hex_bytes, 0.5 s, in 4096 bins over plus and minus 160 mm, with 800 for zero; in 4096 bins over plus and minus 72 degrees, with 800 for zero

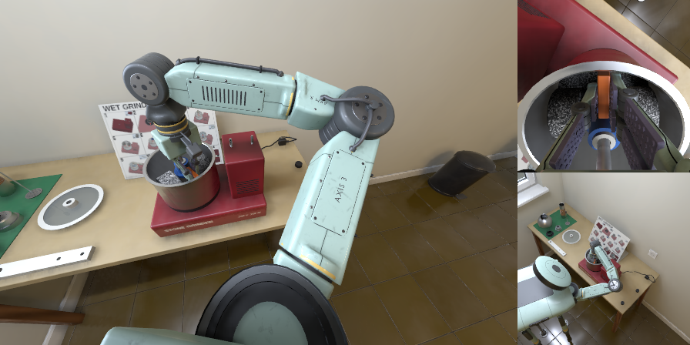R -186 355 326, -1 100 1, -70 0 -72, 11. Base. Head 8 47. Camera 1346, 0 73 68, 100 0 0

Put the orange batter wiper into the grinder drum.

80380082B800800800FFE800800800800800
